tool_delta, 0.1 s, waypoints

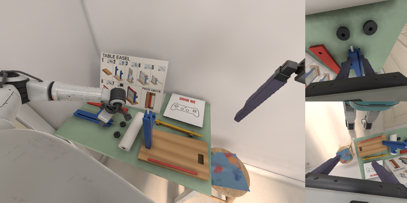R 254 214 121, -5 99 9, -76 -10 64, 128. L -268 525 382, -51 84 17, -33 0 -94, 39. Base. Camera 545, 0 70 71, 100 0 0

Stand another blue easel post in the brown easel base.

R500500500498500500500 L480499467501500499490 B500500500
